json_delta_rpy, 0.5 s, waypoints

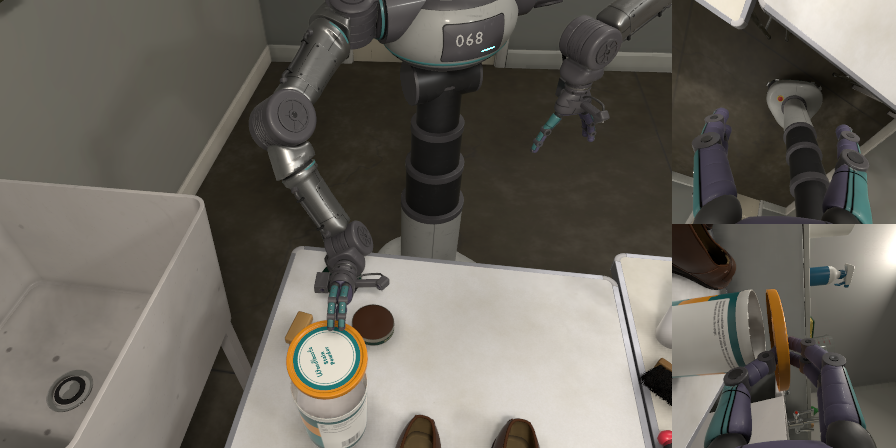R 464 -352 153, 93 -37 9, -8 3 100, 0, tips 0 -5 95, 8 6 96, -8 6 97. L 276 97 220, 0 0 -100, 0 -100 0, 83, tips 0 50 96, 8 -49 97, -8 -49 97. Camera 868 -416 766, -69 13 -71, 27 96 -8

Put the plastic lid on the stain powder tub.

{"right": {"position": {"x": 2.1, "y": 2.3, "z": -23.1}, "rotation": {"roll": -0.1, "pitch": 0.1, "yaw": -0.2}, "thumb": {"thumb_x": 0.0, "thumb_y": 8.1, "thumb_z": -4.4}, "index": {"index_x": 0.0, "index_y": -6.8, "index_z": -3.1}, "middle": {"middle_x": 0.0, "middle_y": -8.5, "middle_z": -4.0}}, "left": {"position": {"x": 0.1, "y": 0.2, "z": -0.1}}}
